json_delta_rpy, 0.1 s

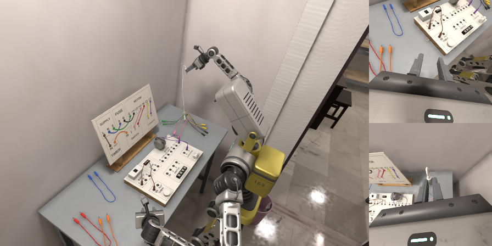R 606 -429 1277, 66 14 -74, 21 -98 0, 11. L 308 399 1019, 48 -57 -66, -77 -64 0, 36. Base. Camera 10 828 1960, 32 -71 -63, -86 -49 12

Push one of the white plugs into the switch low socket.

{"right": {"position": {"x": 7.8, "y": -0.3, "z": 2.2}, "rotation": {"roll": 0.0, "pitch": -1.5, "yaw": -1.5}, "grip": 0.00}}
